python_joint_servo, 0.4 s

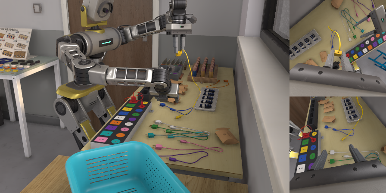R joints 79 35 -78 57 -52 85 -86, 537 -139 895, -19 73 -66, 97 26 1, 70. L joints 107 13 -77 67 -82 103 25, 508 30 1073, 10 -11 -99, -54 -84 4, 22. Torso joints 329. Base. Camera 1025 -1172 1320, -47 81 -34, 86 50 0
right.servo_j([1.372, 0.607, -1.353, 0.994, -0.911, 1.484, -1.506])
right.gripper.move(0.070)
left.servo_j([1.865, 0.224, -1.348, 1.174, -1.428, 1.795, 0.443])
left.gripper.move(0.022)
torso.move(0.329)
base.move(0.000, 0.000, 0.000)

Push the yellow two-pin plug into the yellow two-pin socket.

right.servo_j([1.341, 0.595, -1.340, 1.015, -0.891, 1.451, -1.497])
left.servo_j([1.940, 0.327, -1.165, 1.146, -1.363, 1.765, -0.092])
left.gripper.move(0.000)
